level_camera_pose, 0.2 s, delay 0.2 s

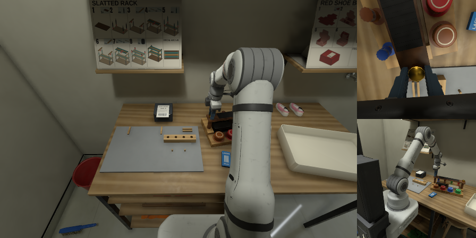R 184 585 636, 0 100 0, 4 0 -100, 27. Base. Head 0 44. Camera 733, 0 69 72, 100 0 0
R546646409500600500504500400027 B500500500 E500500

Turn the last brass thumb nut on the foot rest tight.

R546646409501600500505500400041
